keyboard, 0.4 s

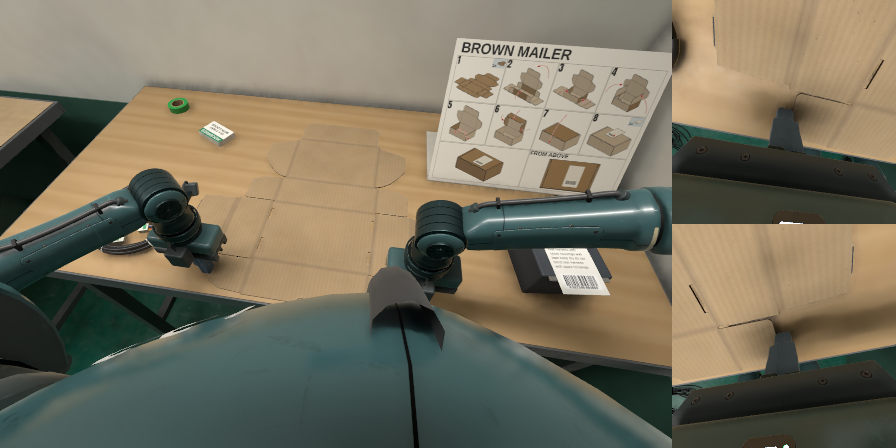R 137 536 227, 1 100 -1, 99 -1 -16, 0. L -255 541 289, -1 100 -1, 99 1 -16, 0. Base. Head 9 54. Camera 553, 0 81 59, 100 0 0

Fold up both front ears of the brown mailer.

R> a8 r22 w1 i1 j5
